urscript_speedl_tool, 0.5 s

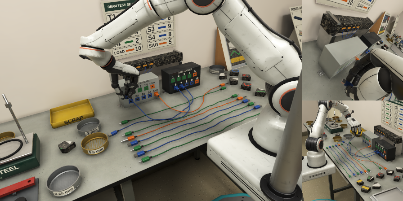R -159 427 840, -4 100 2, 67 1 74, 9, tips 22 53 175, 33 83 177, 8 83 177, -15 61 79, -31 59 73. Base. Camera 539, -4 49 87, 100 9 0

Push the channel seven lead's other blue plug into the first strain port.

speedl(in_tool([-0.037, 0.058, 0.062, -0.03, 0.00, 0.63]), a=5)
rq_move(255)
set_thumb([0.000, 0.000, 0.000])
set_index([0.000, 0.000, 0.000])
set_middle([0.000, 0.000, 0.000])
set_ring([0.000, 0.000, 0.000])
set_little([0.000, 0.000, 0.000])
set_base([0.000, 0.000, 0.000])
